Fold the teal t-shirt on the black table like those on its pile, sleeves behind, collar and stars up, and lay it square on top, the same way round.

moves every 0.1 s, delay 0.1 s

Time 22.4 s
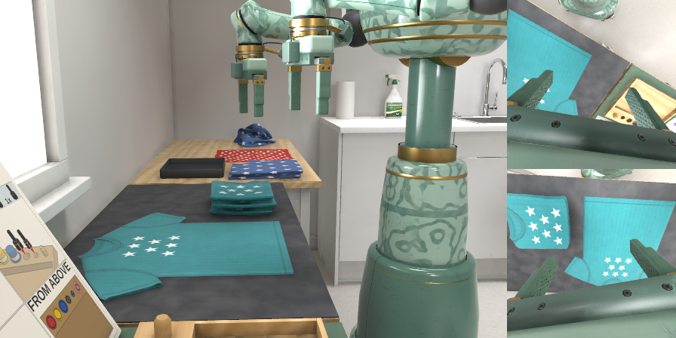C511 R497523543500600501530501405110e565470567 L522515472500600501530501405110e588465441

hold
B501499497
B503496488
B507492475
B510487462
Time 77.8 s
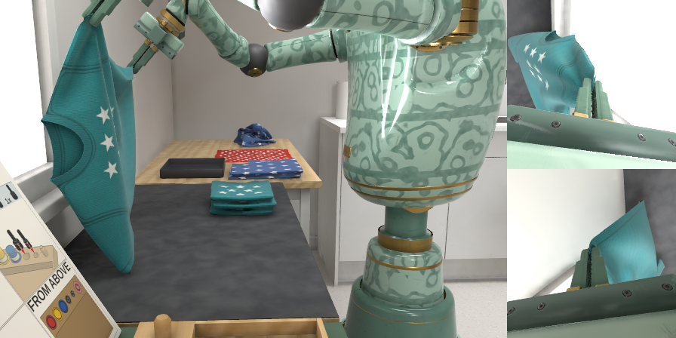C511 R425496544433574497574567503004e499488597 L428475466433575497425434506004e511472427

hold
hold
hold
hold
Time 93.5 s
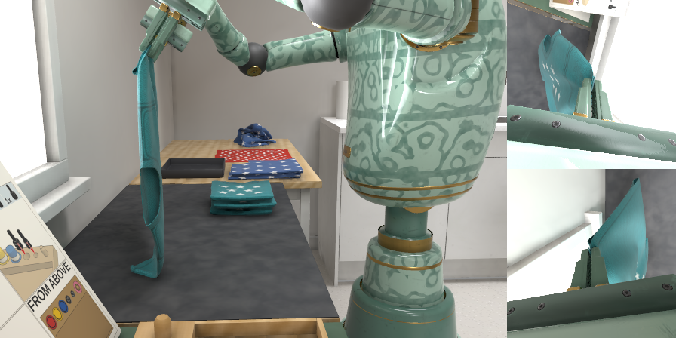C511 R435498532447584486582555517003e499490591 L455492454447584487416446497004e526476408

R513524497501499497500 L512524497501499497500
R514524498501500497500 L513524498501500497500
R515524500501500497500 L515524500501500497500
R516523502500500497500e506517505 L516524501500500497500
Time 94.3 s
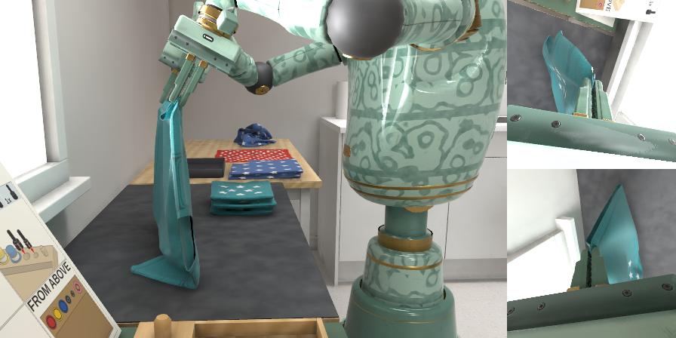C511 R448518532454588487586548517003e504503596 L468512454454588488412453497004e533484402

R523523505501500496500 L524523504500501496500
R524523505500500497500 L525523505500501497500
R525523505500501497500 L525523506501501497500
R525523506501501496500 L525523505501501496500
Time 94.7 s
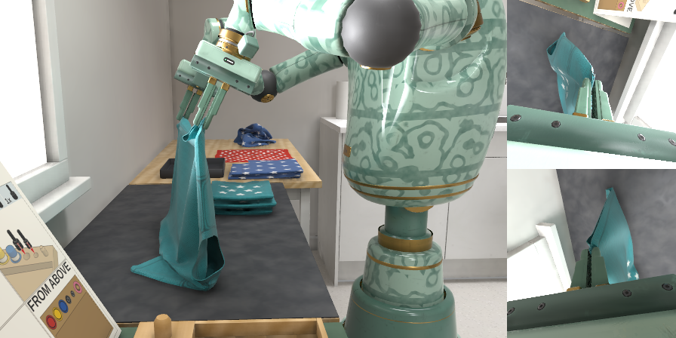C511 R459529534458590488589543517003e508509601 L479524456458590490409458498004e538487400

R525523505501501496500 L525522505500501496500
R524522505501501496500e510515508 L524522506500501496500
R523522506501500496500 L523522506500501496500
R522521506501500496500 L523521505501501496500
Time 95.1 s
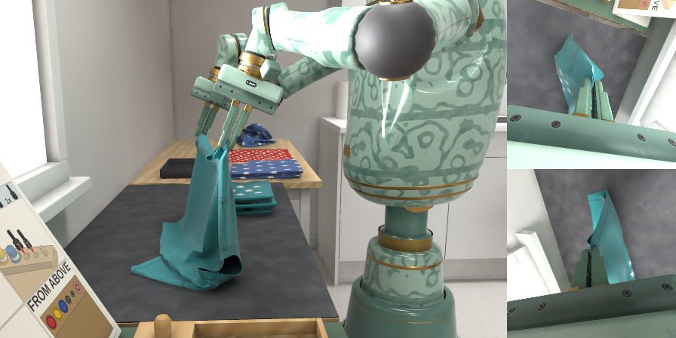C511 R468538536462592490591539516003e512515605 L488532458462592491407462499004e541490398

R522521505500501496500 L522520505501501496500
R521520505500501496500 L522520505501501496500
R520520505501501496500 L520520505500501496500
R520519505501501496500 L520519505500501496500
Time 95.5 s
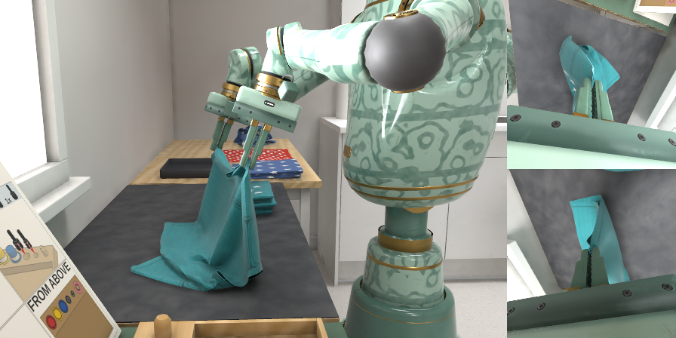C511 R476546538467594491593534516003e516519609 L497541460467594492406467500004e544494398

R519519504501501496500 L519518505501501495500
R519518504501500495500 L519518504501501496500
R518516504501500496500 L518517504501501496500
R517516505501501496500 L517516504500501496500
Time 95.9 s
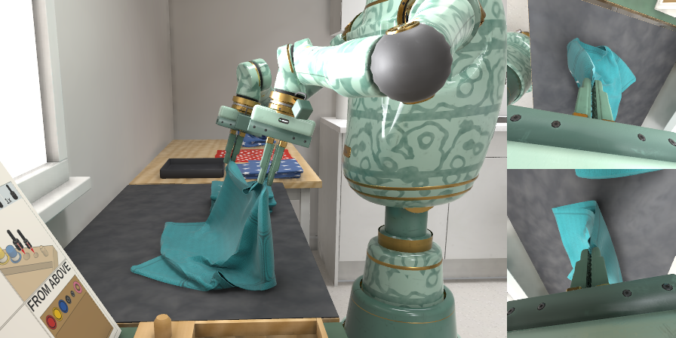C511 R484554540472596492595529515003e520522611 L504549462472596493404472502004e546497398

R515515505501501496500e511509504 L516515504500501496500
R514514504e511509503 L515514504501501497500
R514513503500500497500 L514513504501501497500
R514513503501500497500 L514512503
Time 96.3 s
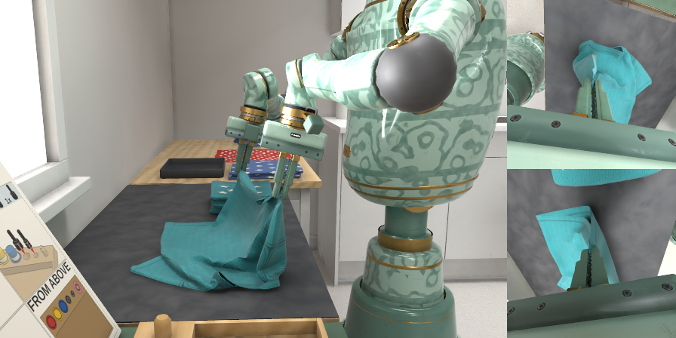C511 R491561542476597493596524515003e524525613 L511555464477597495403477503004e547500398

R512511503501501497500 L512511503500500498500
R510509503 L510509503500500497500
R506505502500500499500 L506505502
R503502501
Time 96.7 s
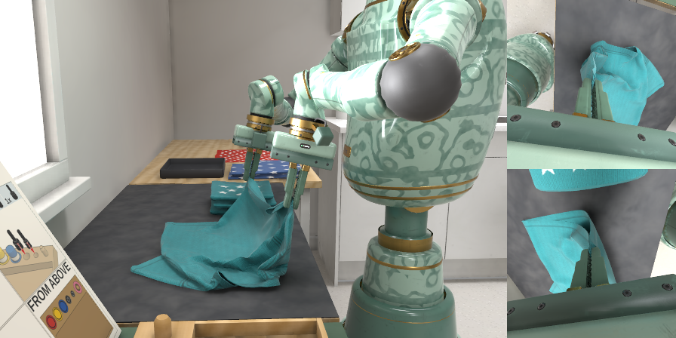C511 R495565543479598494597521514003e526527614 L515559465480598495402480503004e548502399

R501500500500500499500 L501500500
hold
hold
hold
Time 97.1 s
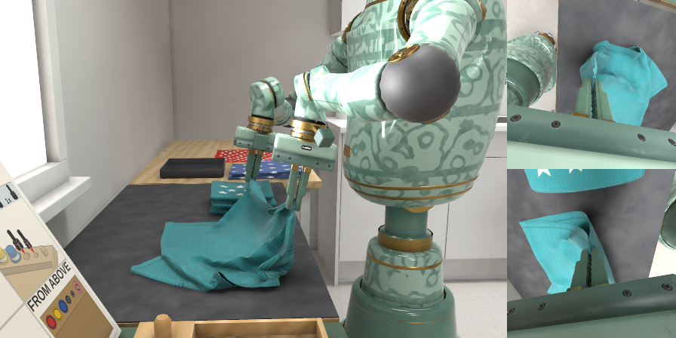C511 R495565543480598494597521514003e526527614 L515559465480598495402480503004e548502399

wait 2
R496495498500500501500 L497496498500500501500
R492490497 L493492496
R489487495499500502500 L490489495500500502500
R488487495499499502500 L488488495500499502500
R487485495500499503500 L488486495499499502500
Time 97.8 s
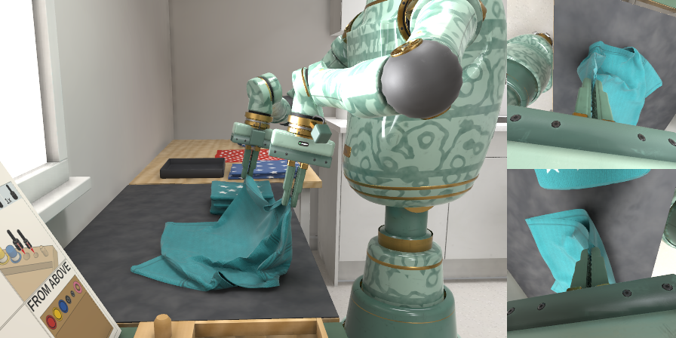C511 R491561541478597493596523514003e523525612 L512555463477597495403478503004e548499398

R486484494500500503500 L487486494499499502500
R486483493499500503500 L486485494499499503500
R485482493499499503500 L485484494500499503500
R484480494499499503500 L485483493500499503500
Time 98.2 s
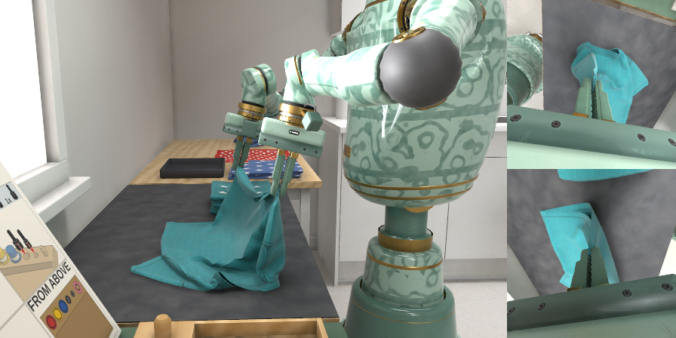C511 R486555539474596493595527514003e519521609 L507550461474596493403474502004e547496397

R483480493499499503500e490492490 L484482493499499503500
R482479492499500503500e490492489 L484481493499499503500
R482479492500500503500 L483481493499499503500
R481478493500499504500 L481480492499499504500
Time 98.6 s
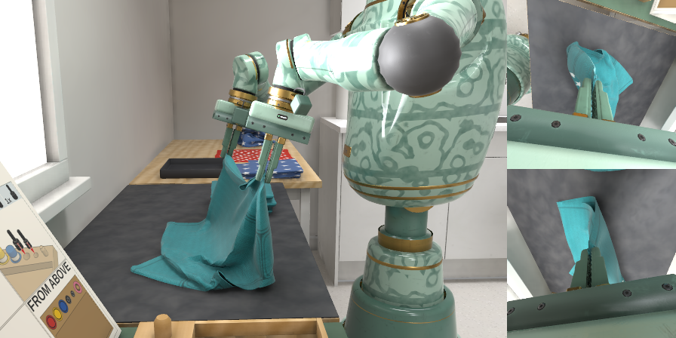C511 R479546536470595491594531515003e514517605 L500543458470595492405470501004e546492396

R480477493499499504500 L481479492500499504500
R480476492499499504500 L480478492500499504500
R479475492499499504500 L480477492499499504500
R478474492499499504500 L479477492499499504500
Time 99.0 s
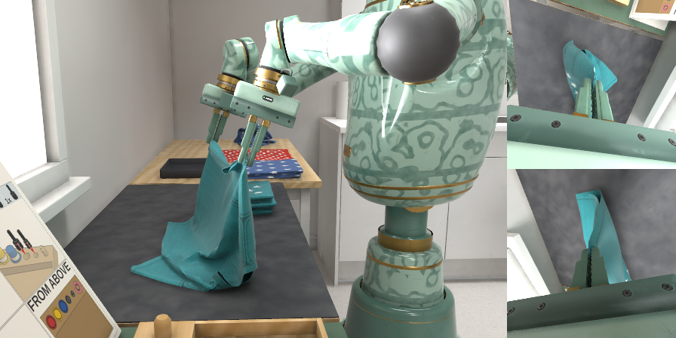C511 R469535532465593490592537516003e509511601 L491533454465593491407464500004e545489396

R478473492499500504500 L478476492499499504500
R478472491499500504500e490487486 L478474492499499504500
R477471491499499505500e491487485 L477472492500499504500
R477471492499499505500e491486486 L476472492500499505500
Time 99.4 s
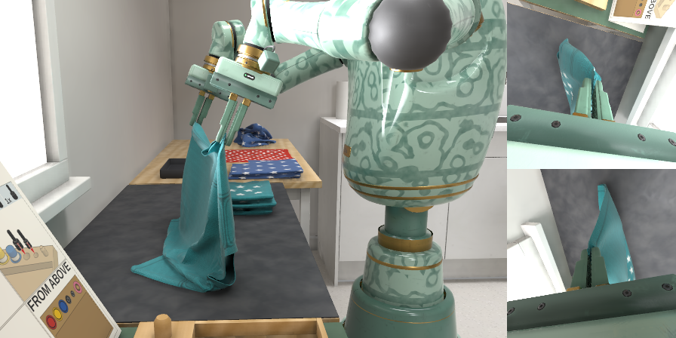C511 R461526529461591489590541516003e505505596 L482524451460591489408460500004e542485397

R476469492499499505500e491483486 L476472491499498505500
R476470492499499504500e491483485 L476471491499498505500
R476470492499500505500e492482484 L476471492499499504500
R477471492499500505500e493482484 L476472492499499504500
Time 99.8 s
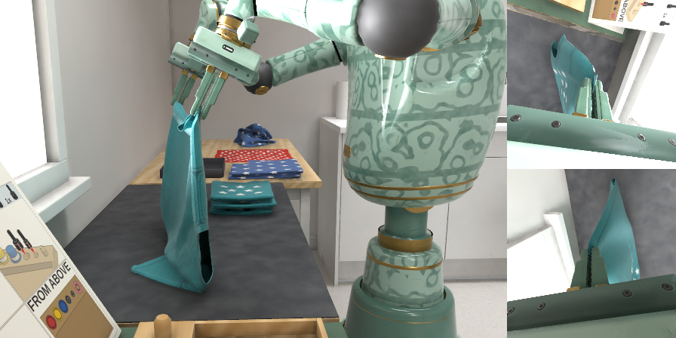C511 R450513526456589487587546517003e501498589 L472512447455589488411455498004e538482398

R477471492499499505500 L476473492500499505500
R477473492499499505500 L477475492500499505500
R478475492499499505500 L478476492499499505500
R479477493499500505500 L479478493499499505500
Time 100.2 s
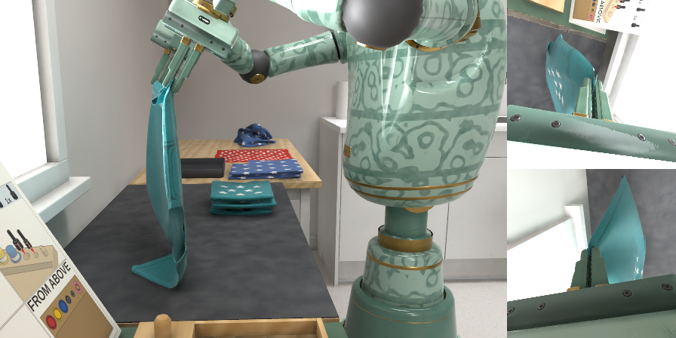C511 R441502522450586486584551517003e499490583 L462501444450586487414450497004e534479401

R480479493499500504500 L480480493499499504500
R481480493499499504500 L481481493499499504500
R482481493499499504500 L481482493500499504500
R482482494499500504500 L482484494500499504500
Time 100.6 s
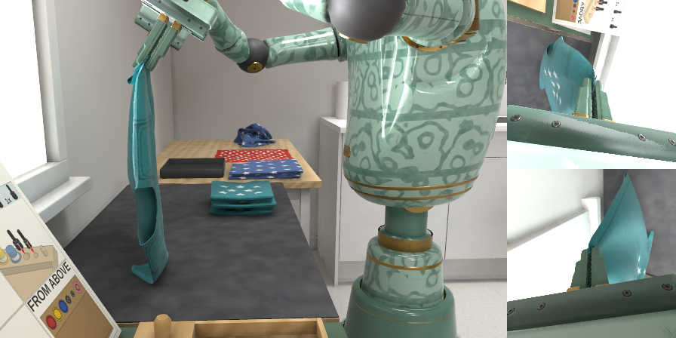C511 R431493519446583485581556517003e498483577 L453492441446583485417445497004e531477403

R483483494500500504500 L483485494
R483484494500500504500 L484485495499500503500
R484485494499500504500 L484486494499499504500
R485486494 L485486495500499504500
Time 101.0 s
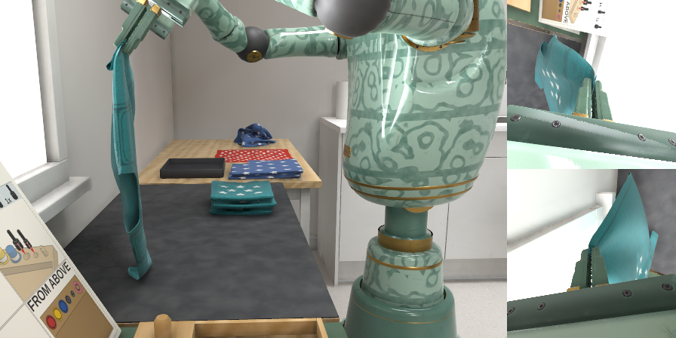C511 R425487517443581485579559517003e498477572 L446487438443581485419442497004e527476406

R486486495499500503500 L486487495500500504500
R487487495499499503500 L486489495500500503500
R487488496500499503500 L487490495499499503500
R488489495500500503500 L488490496499499503500
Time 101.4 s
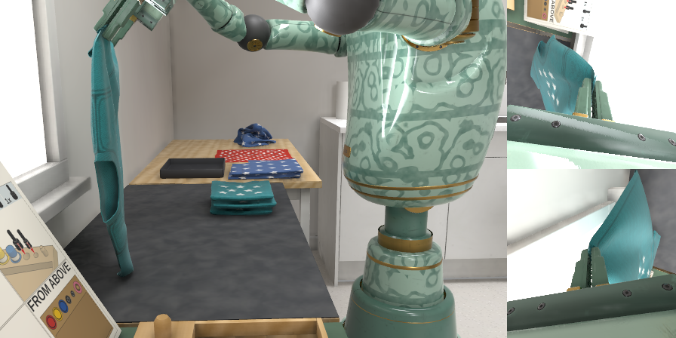C511 R419482514440578483577562517003e499470567 L440482436440579484421439496004e525475409

R488490496499500503500 L489491496499500503500
R490492496499500503500 L490492496500500503500
R490492497499500503500 L490492497500499503500
R491493496 L491493498
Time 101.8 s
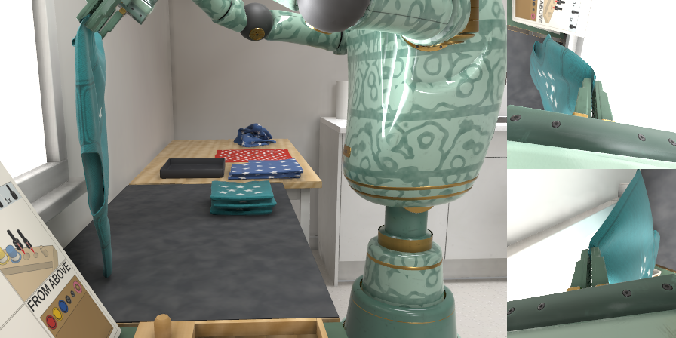C511 R414478512438576483575565516003e501464562 L435479434437576483423436496004e523474411

R492494497500500502500 L492494497500500502500
R493494497500500503500 L493496497500500502500
R494495497 L494496498500500502500
R496497499 L497497499
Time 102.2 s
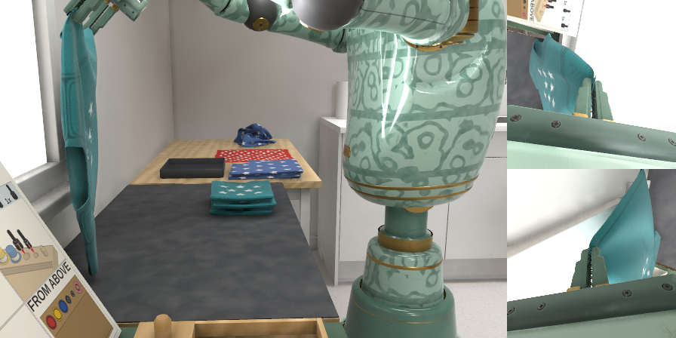C511 R410476511436574482573567516003e504458557 L431477433436575483425435496004e521473413

R499498500
hold
hold
hold
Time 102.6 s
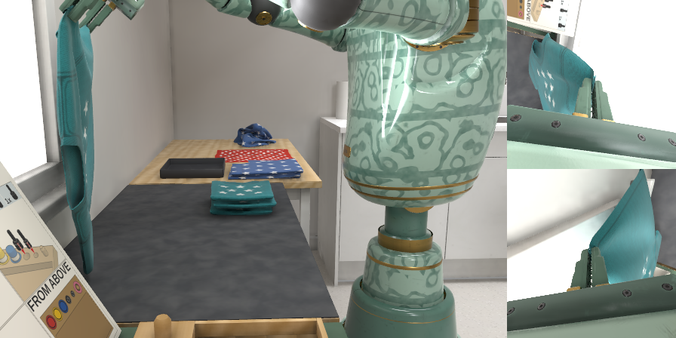C511 R409476511435574482573567516003e504457556 L431477433435574483425434496004e521473413

hold
hold
hold
hold
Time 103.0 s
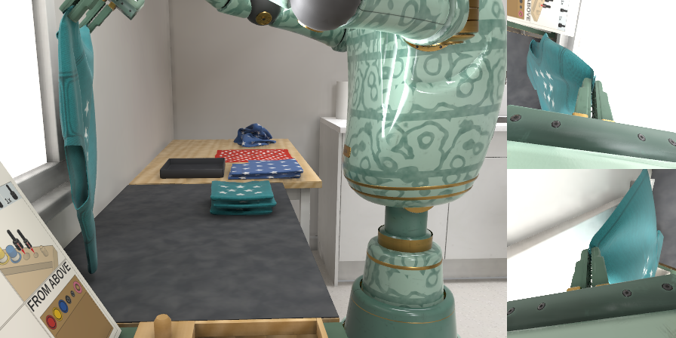C511 R409476511435574482573567516003e504457556 L431477433435575483425434496004e521473413

hold
hold
hold
hold
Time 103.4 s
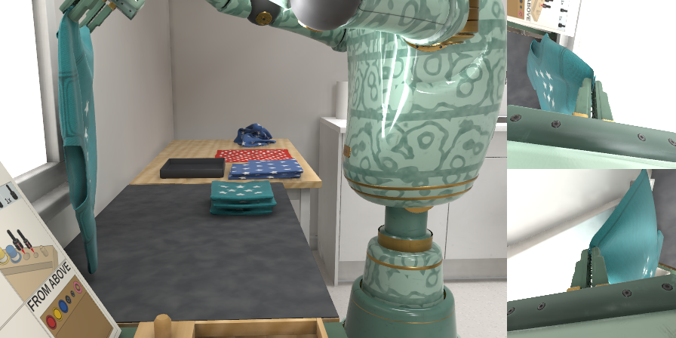C511 R409476511435574482573567516003e504457556 L431477433436575483425434496004e521473413

hold
hold
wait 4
R504503501 L504503501
R508507502 L507506502500499500500
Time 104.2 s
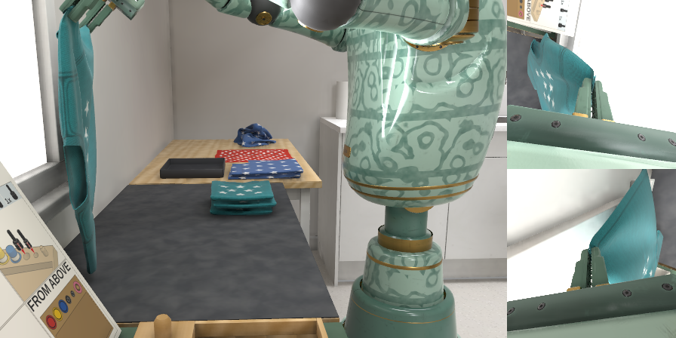C511 R410476511435574482573567516003e503459557 L431477433435574483425434496004e521474412

R510509504500500499500 L509509503
R511509504 L511508504500499499500
R513509504500500498500 L513509503
R514509504 L514509504500500498500
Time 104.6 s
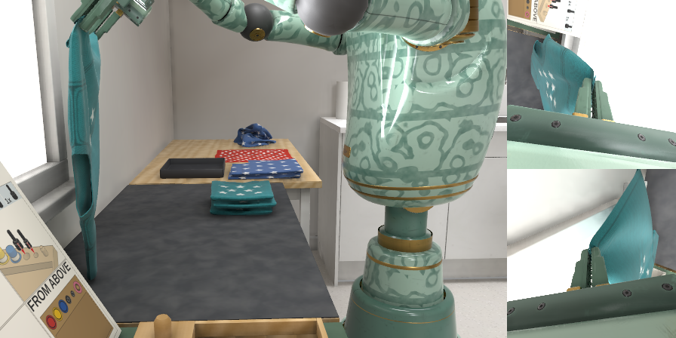C511 R414480512436575483574566516003e500468565 L436481434436575482424435495004e524475410

R515508505501499498500 L515508505
R516508506 L516508506501500498500
R517509506500500498500 L517509505
R518510506500500498500 L518510505501500498500
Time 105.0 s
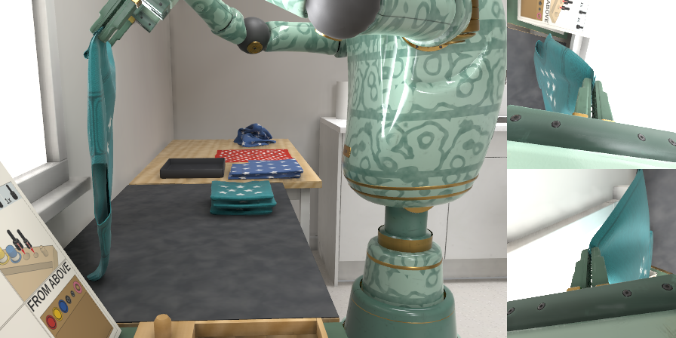C511 R420484515438577483575564517003e498476571 L442485436438577483423437495004e527477407

R518511506501500498500 L518511506501500498500
R518512506501500497500 L518512506501500497500
R518514506501500497500 L518514506501500497500
R518515506501500497500 L518515506501500497500
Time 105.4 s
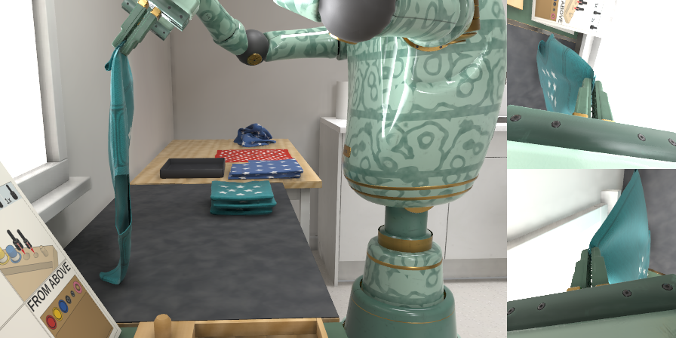C511 R428489517441579484577561517003e498483576 L449490439441579484421439494004e530478404

R518517506501500496500 L518516507501500497500e506507496
R518517507501500496500 L518516507501499497500
R519518508501500496500 L519518507501499496500
R519518507501500497500 L519518507501500496500
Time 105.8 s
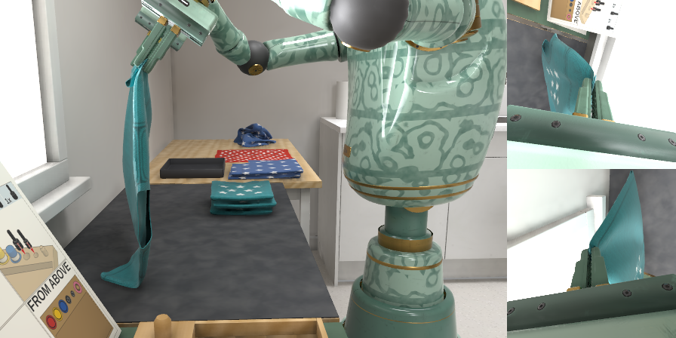C511 R436498520445582485580557518003e499489580 L458499442445582484418444493004e533480402

R519519507501500496500 L520518507501500496500
R520519507501500496500 L520519507501500496500
R520519508501500496500 L520519507501500496500
R520519508501500496500 L520518507501501496500
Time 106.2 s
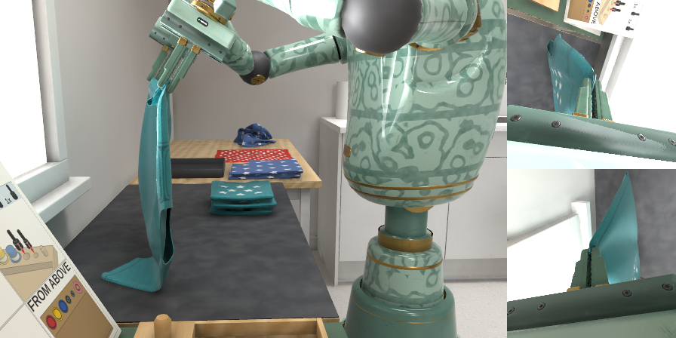C511 R443505523449585486582553519003e500495586 L465506445449585486415448493004e537482399

R521518507501500495500 L521518508501501496500
R521518507502500495500 L521518508501501496500
R521518507502500495500 L521519508501500495500
R521519507501501495500 L521519507501501495500
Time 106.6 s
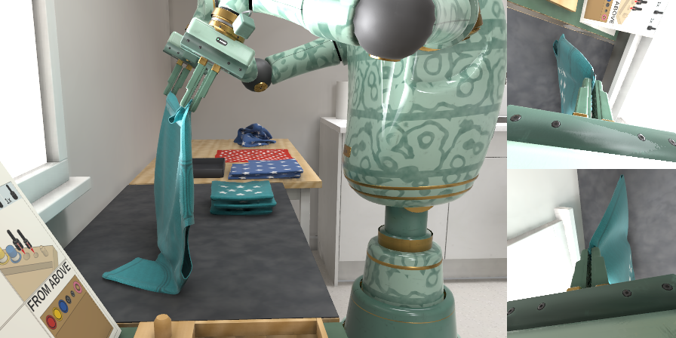C511 R452513526454588487586548520003e502500591 L473514448454588487412453493004e540484398

R521519507501501495500 L521519507501501495500
R520519508501500496500 L521518507501500496500
R520518507501500496500 L520518507501500496500
R520518507501500495500 L520519507500501495500
